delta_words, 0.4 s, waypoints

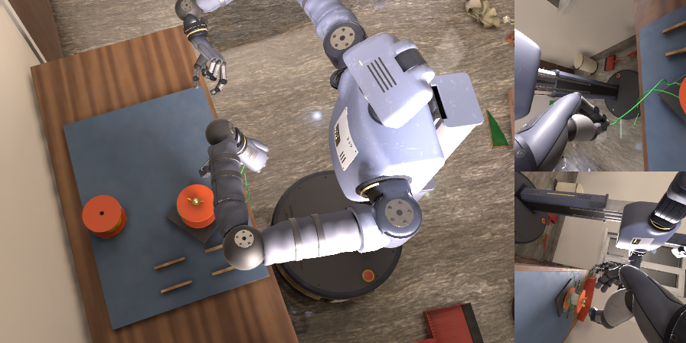R -130 1345 783, -28 53 -80, 93 -8 -37, 37, tips 15 21 124, 24 72 126, 6 73 126, -10 40 66, -22 39 60. L -4 1403 582, -5 92 39, -85 -25 47, 0, tips 16 -47 124, 25 -50 126, 7 -47 126, -10 -43 56, -22 -41 51. Base. Camera 2355, 1 93 36, 100 -1 0

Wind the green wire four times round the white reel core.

R right 0 close 1t500500500i500500500m500500499r500500499l500500500 L left 48 down 4 away 43 tipaway 5 ccw 16 tipright 2t501480491i496511496m499511494r500500500l501500500 B500500500
